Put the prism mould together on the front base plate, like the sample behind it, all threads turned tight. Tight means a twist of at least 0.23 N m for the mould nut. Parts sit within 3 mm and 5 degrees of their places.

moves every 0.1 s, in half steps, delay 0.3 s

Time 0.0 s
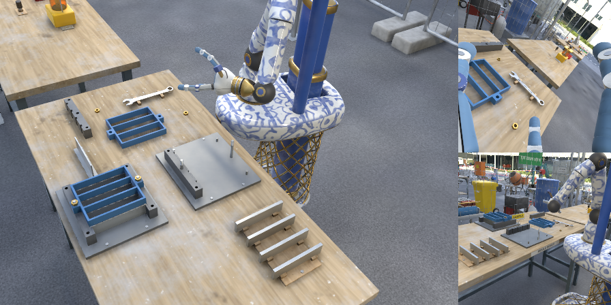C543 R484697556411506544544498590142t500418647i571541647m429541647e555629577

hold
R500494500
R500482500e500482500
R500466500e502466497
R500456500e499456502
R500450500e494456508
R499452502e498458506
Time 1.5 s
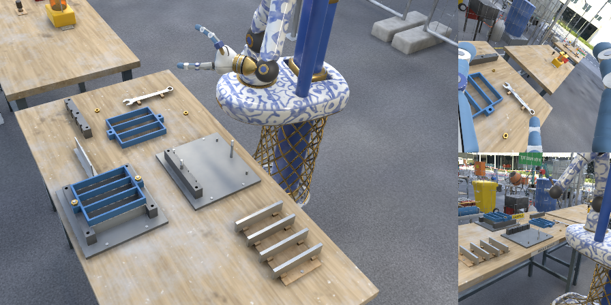C543 R484676556411506544544498590142t500418647i571541647m429541647e555609577

hold
B501500500
B507501500
B517504500
B527506500
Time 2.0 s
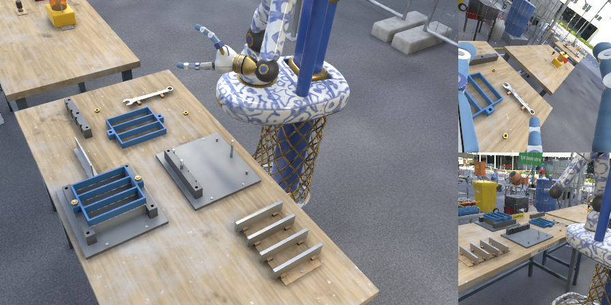C543 R484677556411506544544498590142t500418647i571541647m429541647e555609577

B533507499
B533507499
B527506500
B517504500
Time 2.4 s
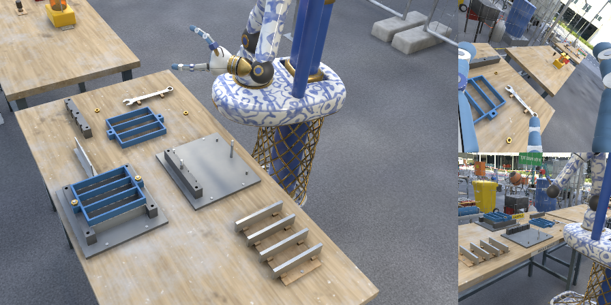C543 R479677552411506544544498590142t500418647i571541647m429541647e549609573

hold
hold
B500500500
R497500498
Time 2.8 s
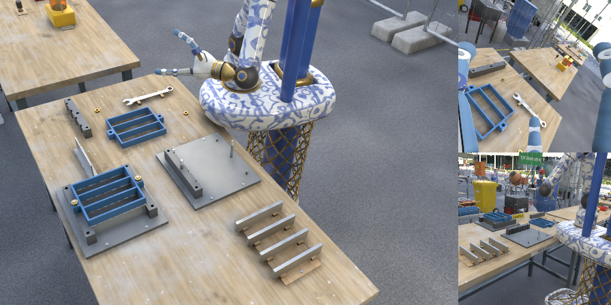C543 R468677546411506545545498589142t500418647i571541647m429541647e539609566

R487504491496498499500
R476508483491496499500
R459514471490494497500
R440520460485492497500
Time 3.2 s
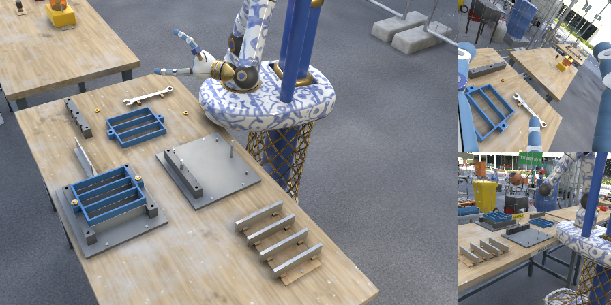C543 R468677546411506545545498590142t500418647i571541647m429541647e539609566

R423522450481488496500
R404524445476484495500e468510470
R390528441476482493500e457512467
R376530444477480491500e453516466
